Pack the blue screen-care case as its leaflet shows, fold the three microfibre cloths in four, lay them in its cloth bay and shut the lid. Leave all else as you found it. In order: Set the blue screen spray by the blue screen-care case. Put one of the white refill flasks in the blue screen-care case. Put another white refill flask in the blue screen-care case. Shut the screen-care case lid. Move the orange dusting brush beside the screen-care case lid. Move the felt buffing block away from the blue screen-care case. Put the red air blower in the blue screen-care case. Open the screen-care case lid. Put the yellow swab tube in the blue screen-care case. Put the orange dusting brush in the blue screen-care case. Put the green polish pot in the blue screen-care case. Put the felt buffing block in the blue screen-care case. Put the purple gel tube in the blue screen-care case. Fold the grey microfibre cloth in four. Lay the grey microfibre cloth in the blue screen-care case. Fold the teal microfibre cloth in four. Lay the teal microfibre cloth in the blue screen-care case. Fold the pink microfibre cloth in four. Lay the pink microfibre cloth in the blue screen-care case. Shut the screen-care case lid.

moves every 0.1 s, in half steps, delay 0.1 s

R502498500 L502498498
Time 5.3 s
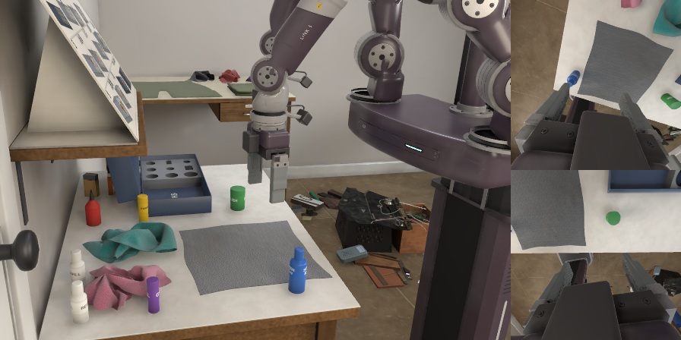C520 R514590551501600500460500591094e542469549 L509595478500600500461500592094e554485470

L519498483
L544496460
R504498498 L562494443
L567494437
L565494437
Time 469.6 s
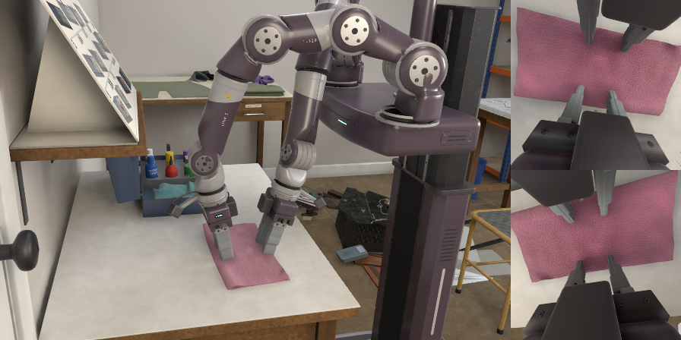C520 R511642504471596492473500596044e540526540 L488642498519598506527500404044e507523497

hold
hold
R502504502500500500490 L502502502500500500490
hold
hold
hold
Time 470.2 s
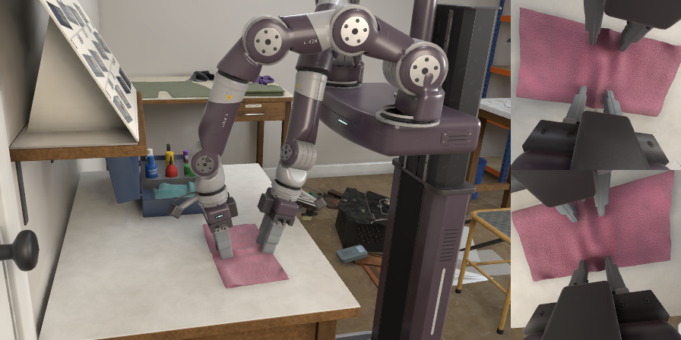C520 R511642504471595492473500596034e540526540 L488642498519598506527500404034e507523497

R502504502500500500490 L502502500500500500490
R502504502500500500490 L502502500500500500490
hold
hold
R502504502500500500490 L502502500500500500490
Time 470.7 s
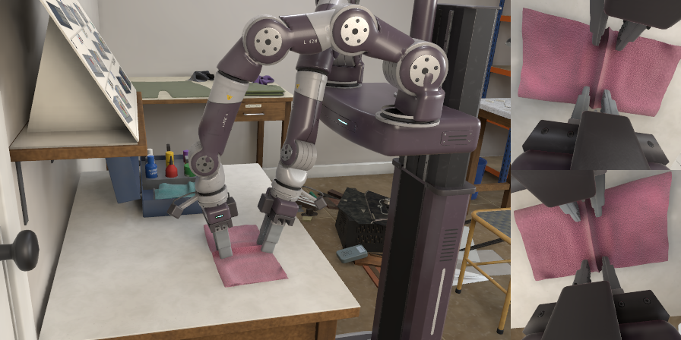C520 R511642504471595492473500596025e540526540 L488642498519598506527500404024e507523497

R502504502500500500490 L502502500500500500490
hold
hold
R501504504500500500492 L502502502500500500493
R501504504500500500492
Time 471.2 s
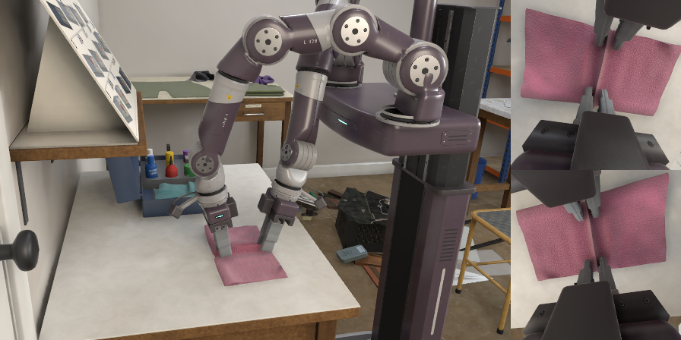C520 R511642504471595492473500596005e540526540 L488642498519598506527500404015e507523497

R501504504500500498504
hold
R501504504500500500495 L502502500500500500495
hold
hold
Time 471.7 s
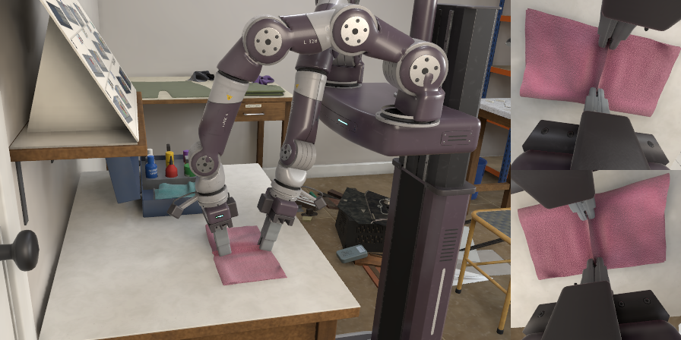C520 R511642504471595492473500596005e540526540 L488642498519598506527500404002e507523497

hold
R502504502
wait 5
R502492502 L502492502
R502482502 L502480502
R502474502 L502472502
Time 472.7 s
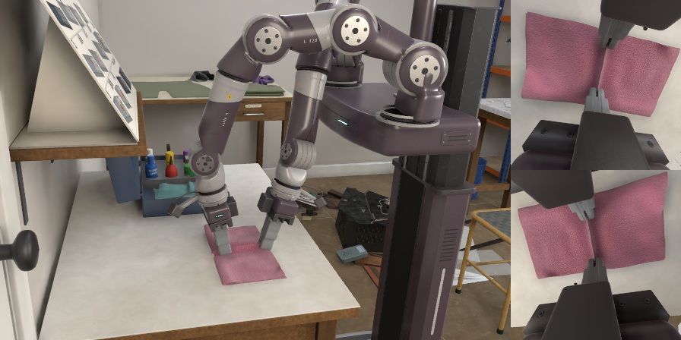C520 R511641504471595492473500596002e540525540 L488641498519598506527500404002e507523497

R504470503 L502470502
R502470502 L502472502
R502472502 L502472500
R500474502 L500472500
R502474502 L502474500
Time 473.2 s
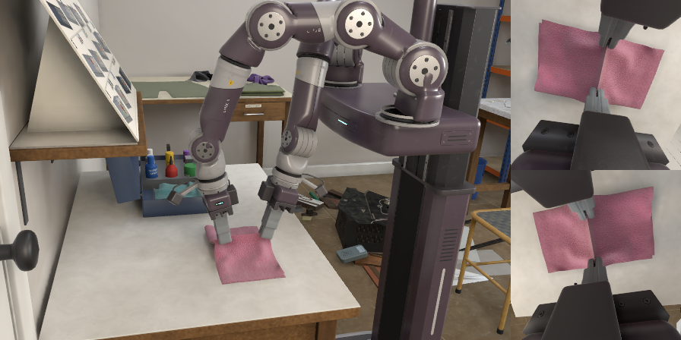C520 R511634505471595492473500596002e540519541 L488634498519598506527500404002e509516497

R502482502 L502482502
hold
hold
hold
hold
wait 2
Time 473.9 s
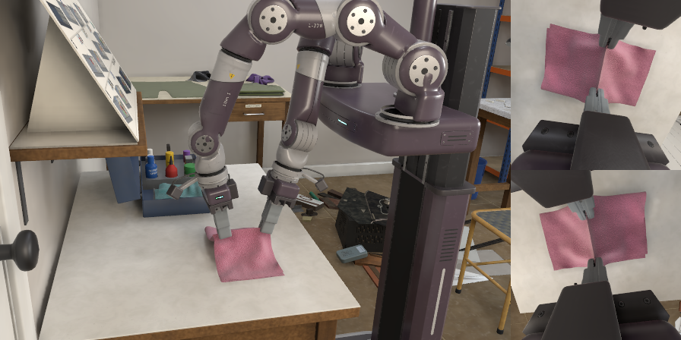C520 R511631505471596492473500596002e541516542 L489631498519598506527500404002e510513497

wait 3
R502504500500500500523
R502510502500500500540
R499516504500500500540
R499518506500500500515
R499520508
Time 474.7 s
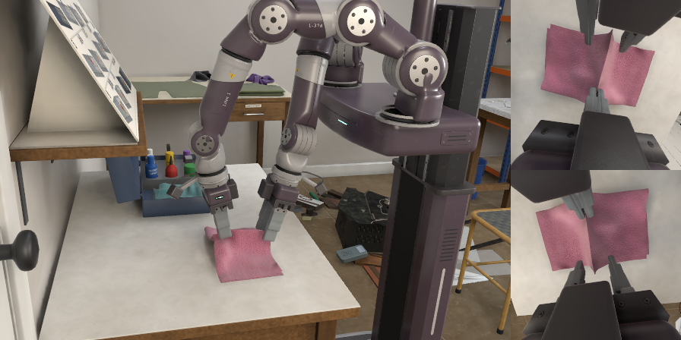C520 R511634505472596492473500596050e540518541 L489631498519598506527500404002e510513497

R501522510
R501522508
R502516502
R502510502
hold
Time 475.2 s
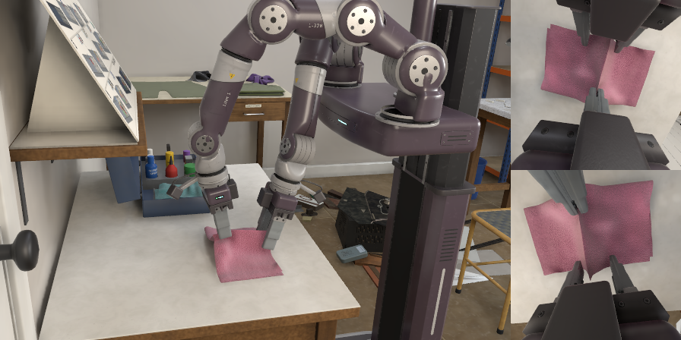C520 R511639506472596492473500596050e540523541 L488631498519598506527500404002e510513497

hold
hold
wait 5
R502496500500500500490
R502494498500500500480
R502494498
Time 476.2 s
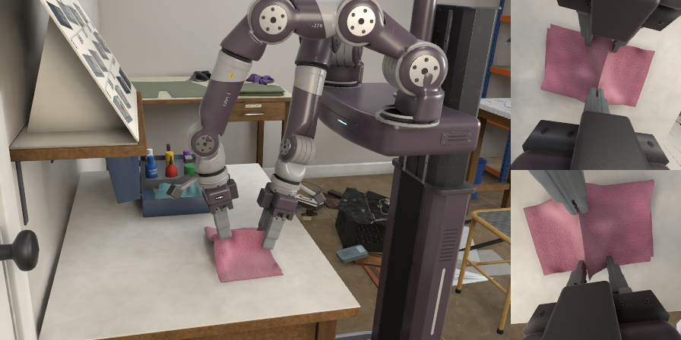C520 R511639506472596492473500596030e540523541 L488631498519598506527500404002e510513497

R500494498500500500490
R500494498
hold
hold
R502498502498500502490
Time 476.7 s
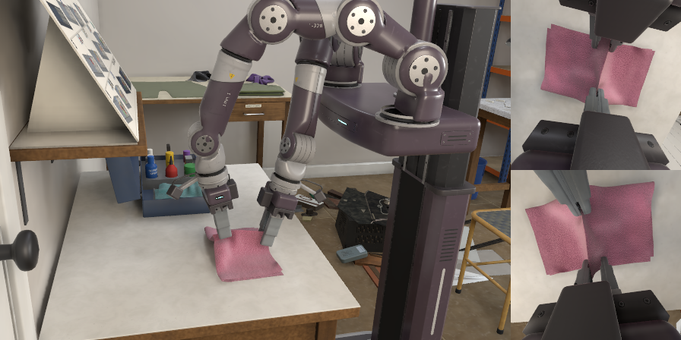C520 R511638505472596493473500596020e540522541 L488631498519598506527500404002e510513497

hold
R502498500500500500500
R502498502
hold
hold
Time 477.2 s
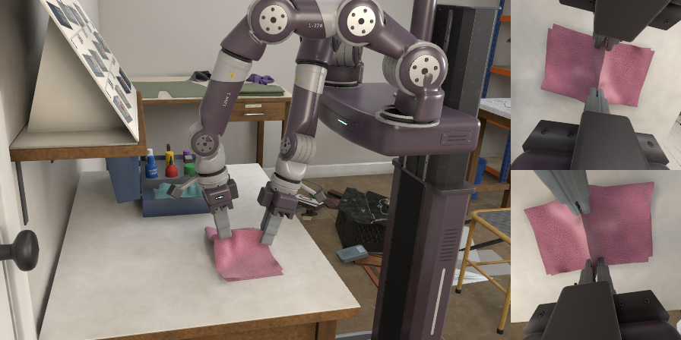C520 R511638505472596492473500596010e540522541 L488631498519598506527500404002e510513497

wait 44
R502498500500500500495
R502498500500500500495
hold
hold
hold
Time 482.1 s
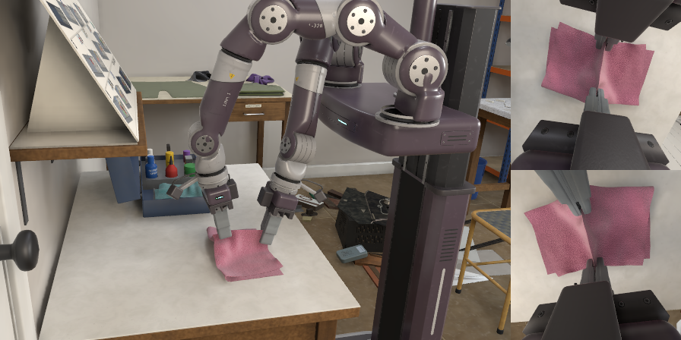C520 R511638505472596492473500596006e540522541 L489631498519598506527500404002e510513497

hold
hold
hold
hold
hold
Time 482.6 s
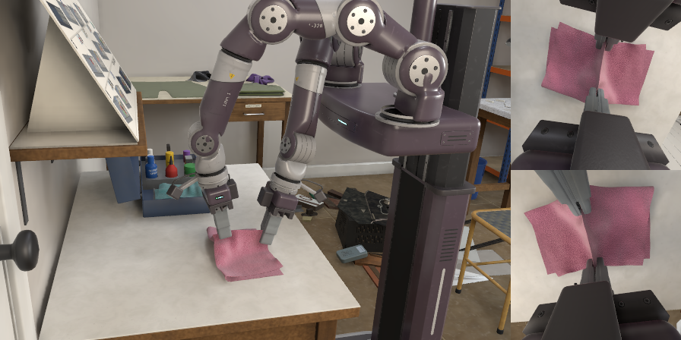C520 R511638505472596492473500596006e540522541 L488631498519598506527500404002e510513497

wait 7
R499478504500498500500e498478500 L500480502e500500500
R499458506500496500500 L500460502500498500500
R499448506500496500500 L499450504498496500500
R499450506500496500500 L501452504498494500500
R497448506500496500500 L497452504500494500500
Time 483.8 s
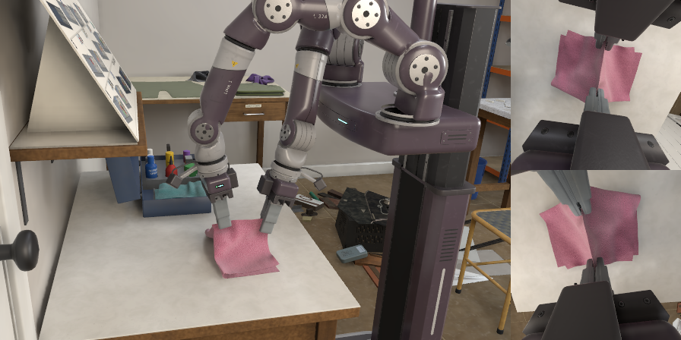C520 R511630506472596492471500596006e540516542 L488624498519598505529500404002e512508497

R497448506500494500500 L498452502500494500500
R497448510500488500500 L498450502500490500500
R494446513500484502500 L500448502500484500500
R492444517500480502500 L500446502500480500500
R491444519502478500500 L499446504500478498500
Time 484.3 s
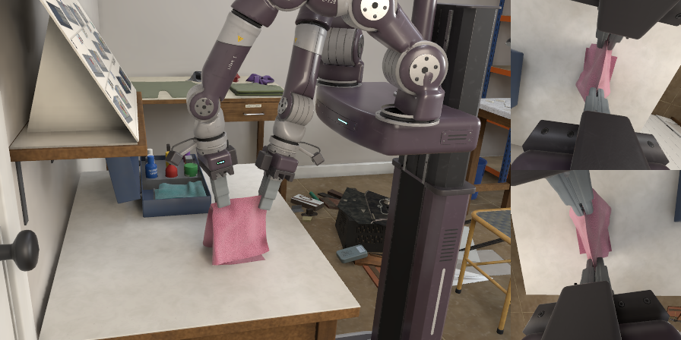C520 R509616508472595488461500592006e540503547 L487611499518598507539500408002e516498497

R489448523502476500500 L497450506500476498500
R484456526500476500500 L495456509500476500500
R479466534500474502500 L492466515500474502500
R476474541499472504500 L491474523500470502500
R472482547501470504500 L488482529500470502500
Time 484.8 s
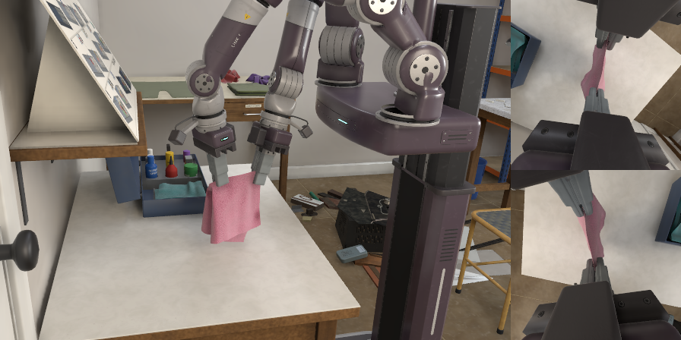C520 R505605515475595482441500581006e538490554 L486600501515598511559500419002e520490497

R469488550501470504500 L486488532499470504500
R467492552501470504500 L483492534501468504500
R465492552499470506500 L483492534501468504500
R465492552501468506500 L483490534501468506500
R467492552501468504500 L487490537501470506500
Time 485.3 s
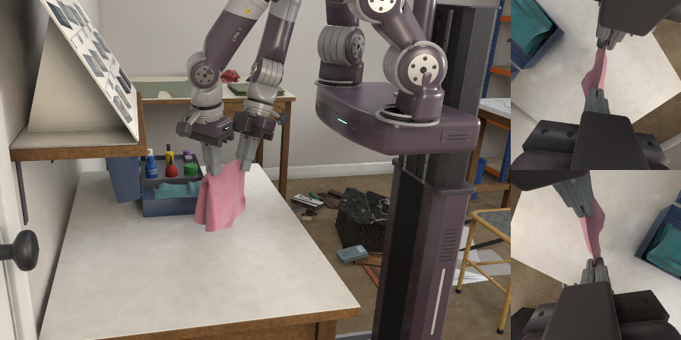C520 R496602528478594475421498561006e531485563 L481597509508599515579502439002e522488501

R465492550501470504500 L487490537501470504500
R463492550501470506500 L487492537501468504500
R463492550503470506500 L485492536501468504500
R465492548503470506500 L487490539501470504500
R463492548503470506500 L487490539501470506500
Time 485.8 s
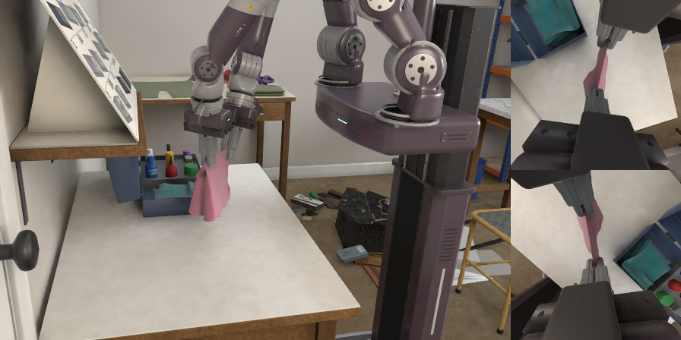C520 R486600541482594470407494536006e522482571 L477595519500599517593506464002e523486506

R461492547503472506500e469498532 L485492540501472506500
R461494549503478506500 L480496544501476508500
R459496551505482509500 L476496547501480510500
R457496551504482513500 L473496549500482512500
R457498551506482513500 L473496549500482512500
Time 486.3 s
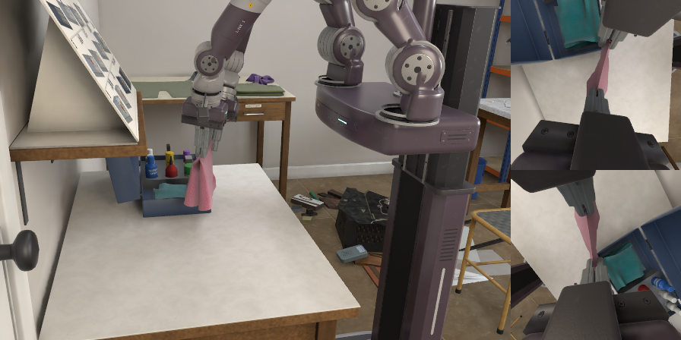C520 R475599554483593469402487514006e514482579 L472594531489598516598513486002e524486512

R457498551506484513500 L473498549502482512500
R457498551506484513500 L473498549502482512500
R459498549507484511500 L471498549502482512500
R457496549506484513500 L471496549502482512500
R457498549506484513500 L473498549502482512500
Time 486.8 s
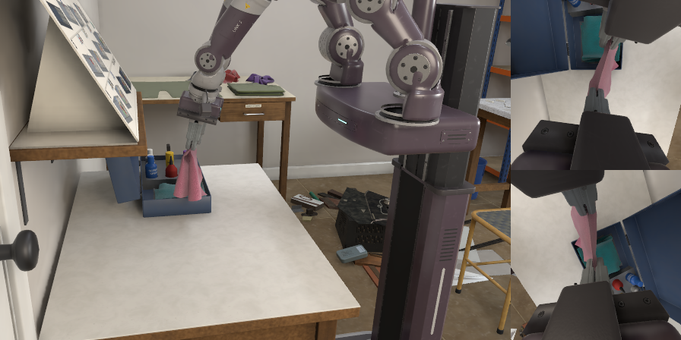C520 R463599567478593470403476498006e509484588 L464594544476596514597524502002e523488520

R459496549506484513500 L473496551502482514500
R457496547508484513500 L473498549502484514500
R458498545508486513500 L472498547504484513500
R457502533506488515500 L471502535504486513500
R459504521504492515500 L467504520502490514500
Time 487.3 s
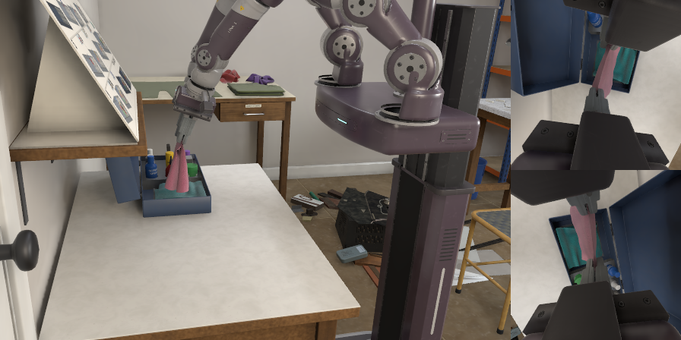C520 R451599580472592472408466482006e505487595 L456594557464593512592534517002e523492528

R463508507502496514500 L467508508500494514500
R466508499498498516500 L466510499498498516500
R465510493496500516500 L467510494496500516500
R465512491496502516500 L465512489496500516500e485526504
R465512489498500516500 L463514487496498516500
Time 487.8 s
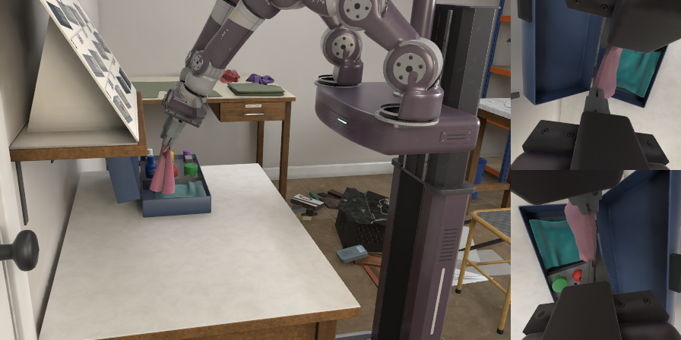C520 R441602581461587470413454480006e504494597 L446597558452587509587546520002e521499531

R467512490498500516500 L467512490498498516500
R481506491 L479504493499500510500
R495500495
hold
hold
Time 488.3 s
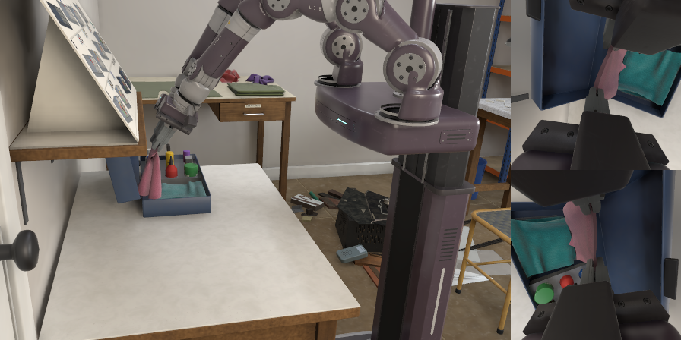C520 R435605579454583469417447481006e503500596 L440599557445583508583553519002e519504531

hold
hold
R503498496 L503500494
R505498495
hold
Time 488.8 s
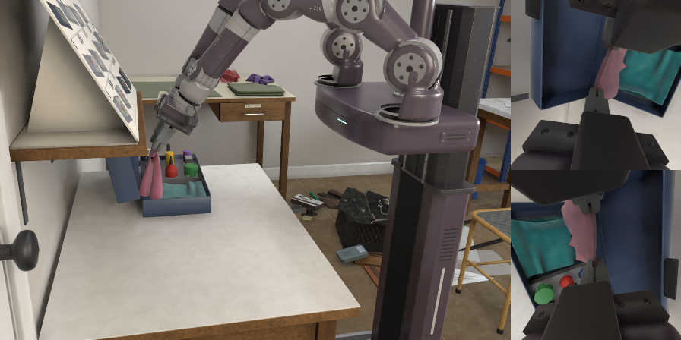C520 R435605579454583469417447481006e503500596 L440600556445583508583553519002e519504531

hold
L504498499
hold
hold
hold
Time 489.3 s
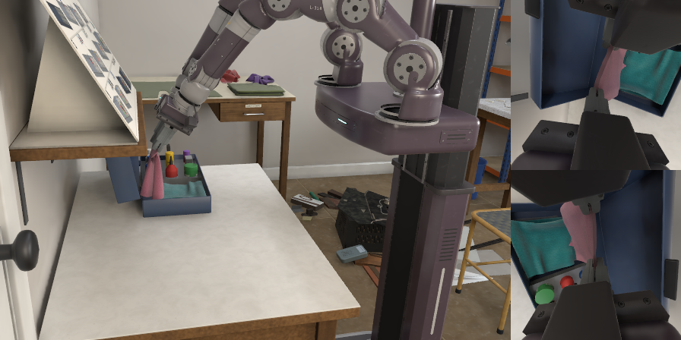C520 R435605579454583469417447481006e503500596 L441600556445583508583553519002e519504531

hold
hold
hold
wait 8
R516480500e514486502 L516482500
R530464502500500498500e524470501 L530466502
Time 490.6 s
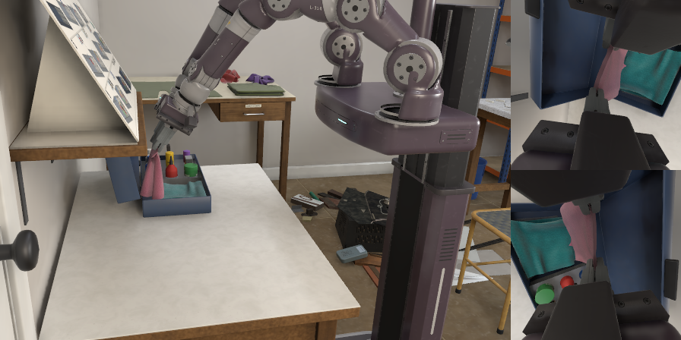C520 R435605579454583469417447481006e503500596 L441599556445583508583553519002e519504531

R536456505e528462502 L538456503500500498500e514476500
R538460501501500496500 L538458501501500496500
R545474484495496489500 L544466486501498492500
R549486464490492481500 L549472468500498488500
R552492454487490476500 L552476458498498486500
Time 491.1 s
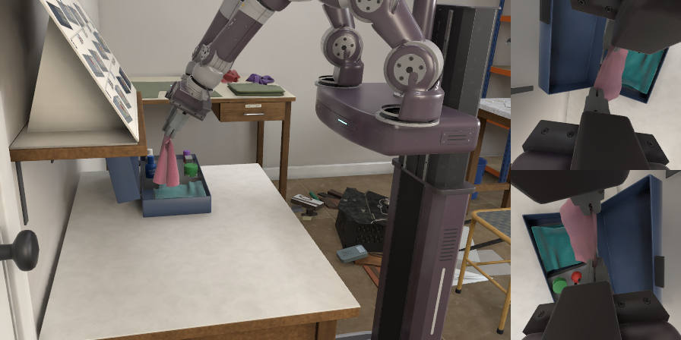C520 R445596578459585466415451480006e510491596 L451590555448585508584550520002e526495529

R555494453485490476500 L554478457498498488500
R550500454483490478500 L550484460498498488500
R546508458479490479500e490504499 L543490465497496490500e506466487
R540512459479490479500 L537494467495496489500e506474489
R538514459477490479500e488514500 L534494468495498489500e508478489
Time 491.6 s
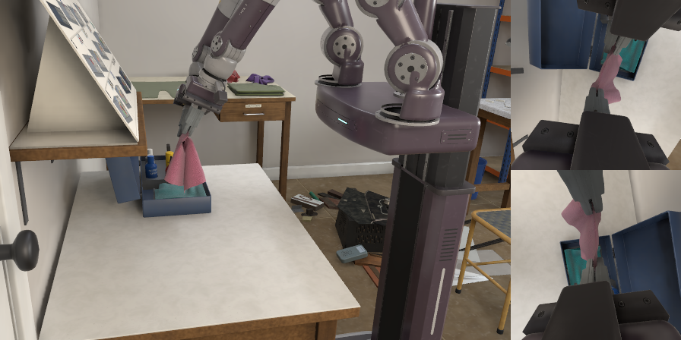C520 R457596566480585451408466479006e508488595 L462585546457590505589541521002e530483525

R538514457477490479500e476528499 L537496467495498489500e505492493
R538510455476492481500 L537492467495496491500
R540510455476494483500 L539492467495496489500
R540510455476494483500 L536490469497498490500
R541510453476494483500 L536492469497498492500
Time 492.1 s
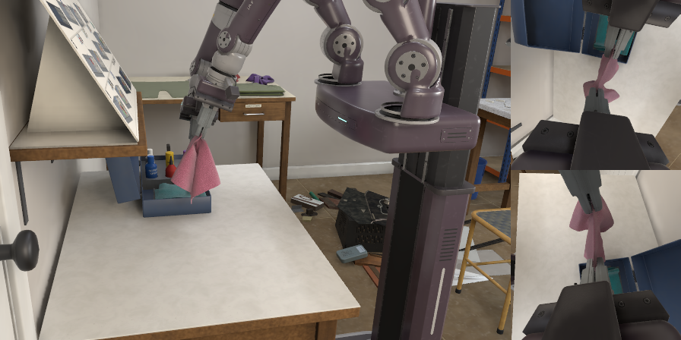C520 R467600555498574433405478478006e502495594 L471584537465594500592534522002e533478521

R539510453476494485500 L534494468495498491500
R532508456476496485500 L528494471493498491500
R525508461476496487500 L521494477491496491500
R519510462476496487500 L517494478491496491500
R519510462476496487500 L517494478491496493500
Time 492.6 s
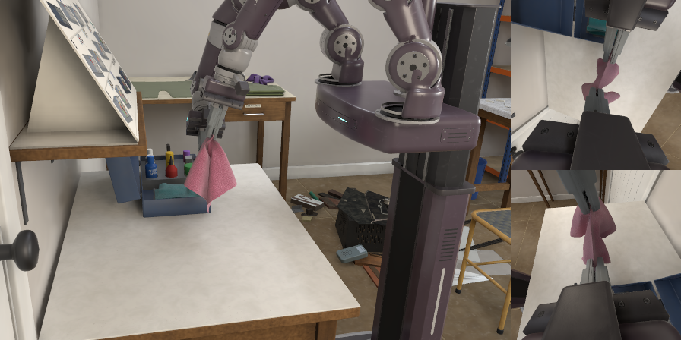C520 R475602543511558419403487477006e497505592 L478583530473596494594527522002e536475519

R519508460475498489500 L517496478491496493500
R521508460477498489500 L517494478491498493500
R521506460477498489500 L517494478491498493500
R521506460475498489500 L517494478491498493500
R522506458475500489500 L517494478491496493500
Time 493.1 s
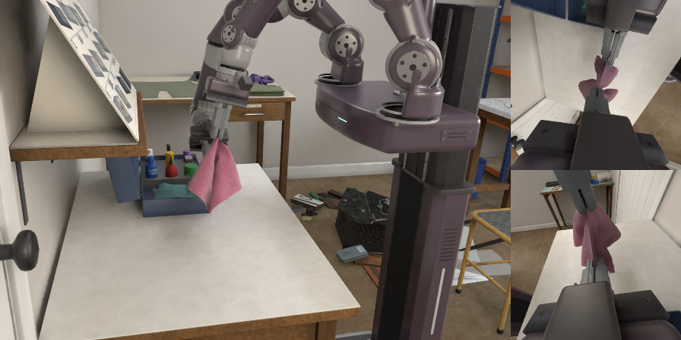C520 R480604533519537409403493477006e493517589 L482582525480597486595523522002e536474518

R521504462477500489500 L517494480491498493500
R513502476485500494500 L512496487495498495500
L507496495
hold
L502496500500500500500
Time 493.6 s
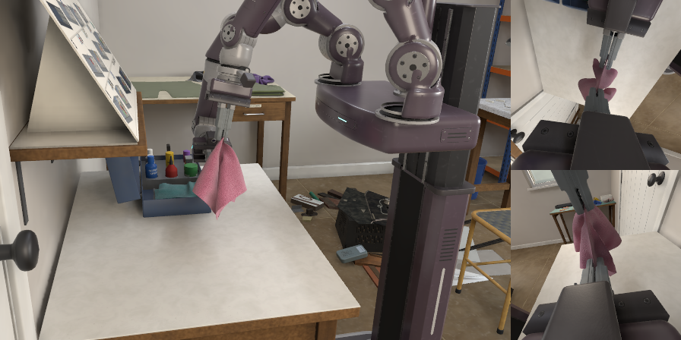C520 R483605526522523405403496477006e492526585 L484582521484597481595520523002e536474518

hold
R502502500
hold
hold
hold
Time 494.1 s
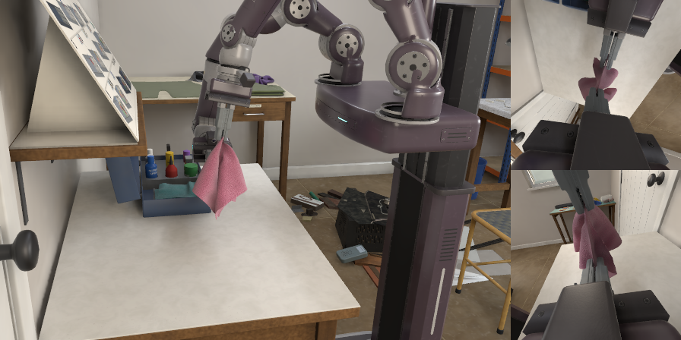C520 R483605527521523405403496477006e492526585 L484582521484597481595520522002e536474518

hold
hold
hold
hold
hold
hold
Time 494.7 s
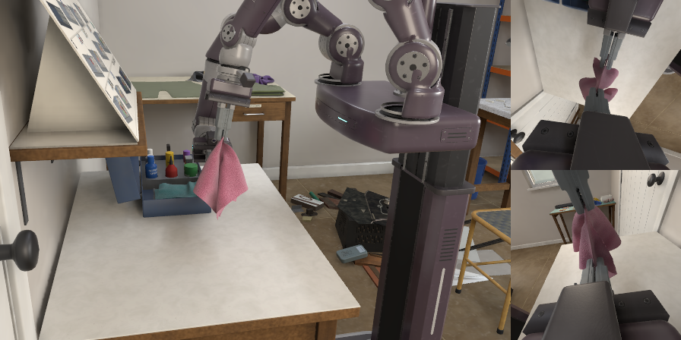C520 R483605527521523405403496477006e492526585 L484582521484597481595520522002e536474518

hold
hold
hold
R502500500502500500534
hold
hold
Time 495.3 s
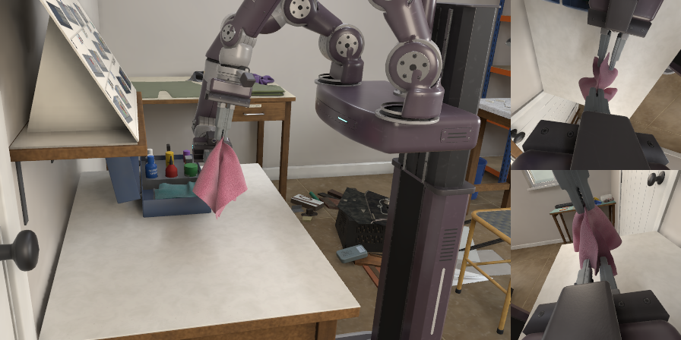C520 R483605527522524405403496477033e492526585 L484582521484597481595520523002e536474518

hold
hold
hold
hold
hold
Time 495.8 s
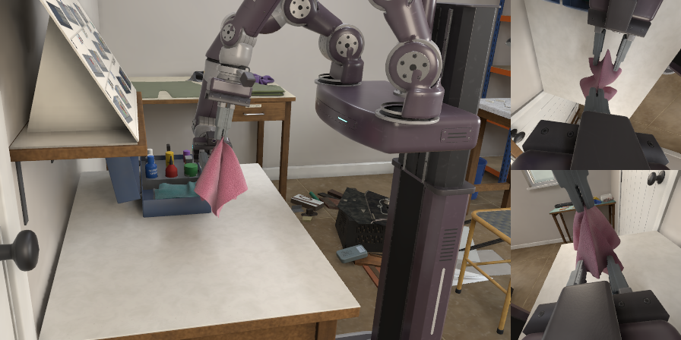C520 R483605527521524405403496477040e492526585 L484582521484597481595520523002e537474518

hold
hold
hold
hold
hold
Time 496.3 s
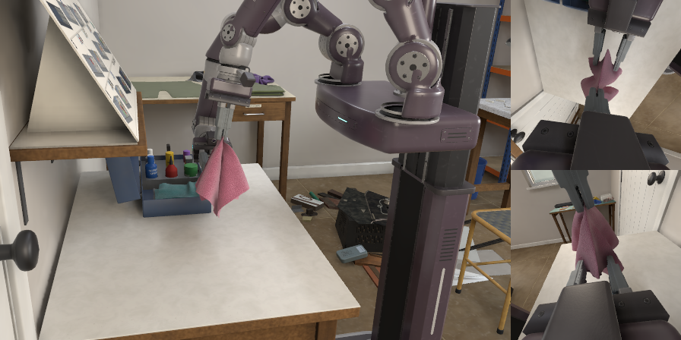C520 R483605527521524405403496477040e492526585 L484582521484597481595520523002e536474518

hold
hold
hold
hold
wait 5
R501494504508500503497
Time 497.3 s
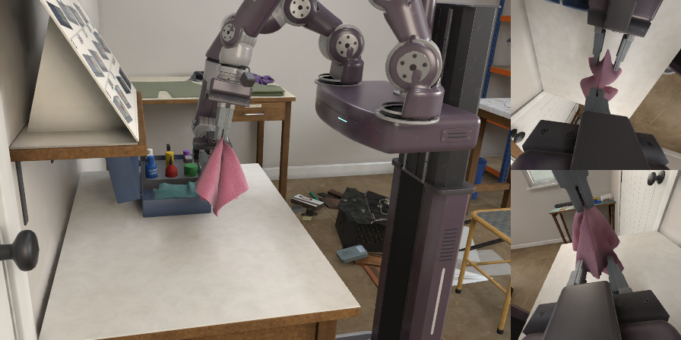C520 R483605527521524405403496477040e492526585 L484582521484597481595520523002e536474518

R498488512518502504493
R498484516522502505500
R500486514522500505497
R498486514522500505500
R498486514524500505500
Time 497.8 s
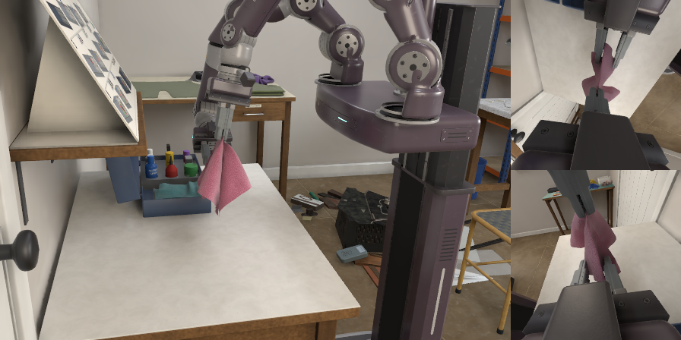C520 R482603530519539410403496477030e494516586 L484582521484597481595520523002e536474518

R498486516524500505500
R498486514522500505500
R501490508
hold
R502498500
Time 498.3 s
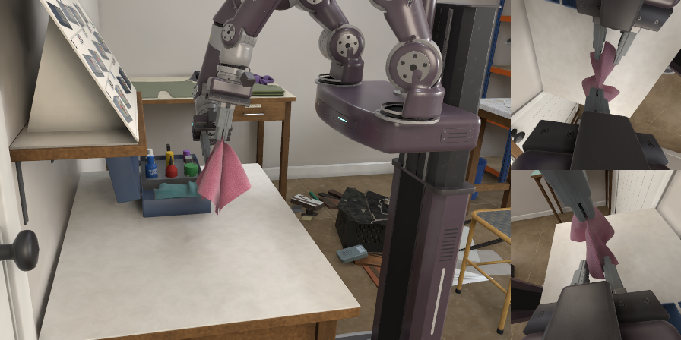C520 R481600533517554417403496477030e498505586 L484582521484597481595520523002e536474518

R502498500500500500482
hold
hold
hold
R502500498500500500493
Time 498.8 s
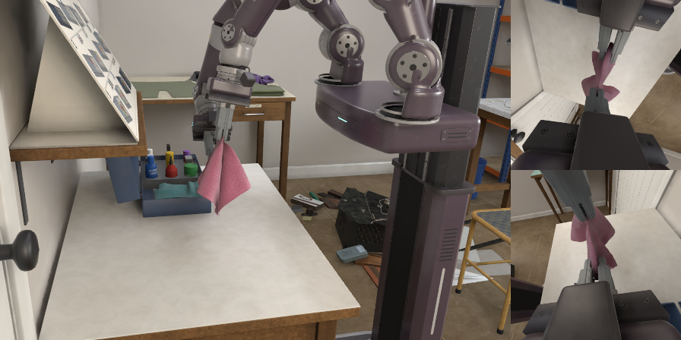C520 R481600533517554417403496477013e498505586 L484582521484597481595520523002e536474518

R502500498500500500493
R502498500
hold
hold
hold
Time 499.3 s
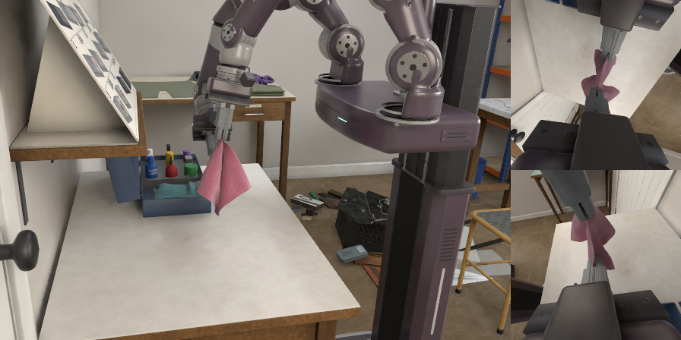C520 R481600534517553417403496477003e498505586 L484582521484597481595520523002e536474518

hold
hold
hold
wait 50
R502498500500500500513
R500496502502500500515
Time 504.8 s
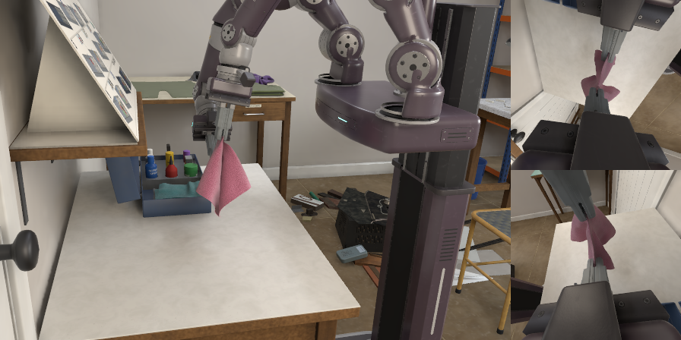C520 R481600534517553417403496477006e498505586 L484582521484597481595520523002e536474518

R499488510
R500482516500500502495
R500484516
R498488512500500500495
hold
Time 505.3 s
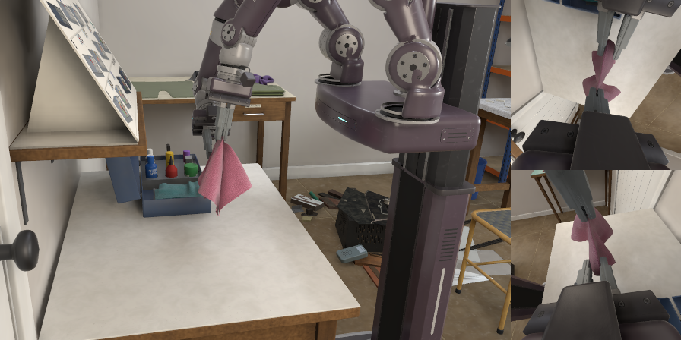C520 R481597537517554417403496477018e498503588 L484582521484597481595520523002e536474518

R502496500
hold
R502498498500500500493
R502498498500500500493
R502498500500500500495
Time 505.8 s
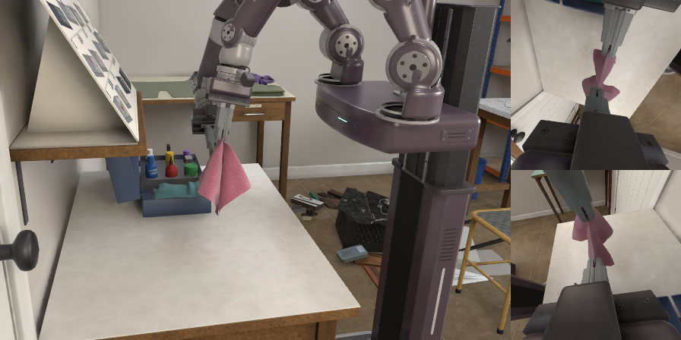C520 R480597537517554418403496477003e498502588 L484582521484597481595520523002e536474518

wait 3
R502498498
hold
R503502494498500500500
R506512489494500499500
R507518481488500498500
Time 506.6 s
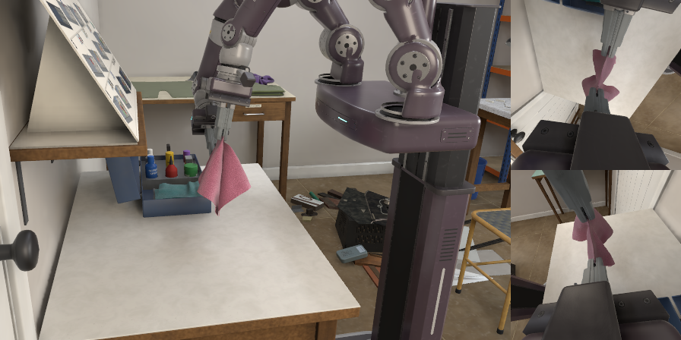C520 R480597536517553417403496477003e498503588 L484582521484597481595520523002e536474518

R507516479486500498500
R507514477484500496500
R507514475482500496500
R509512475482500496500
R509510475482500496500
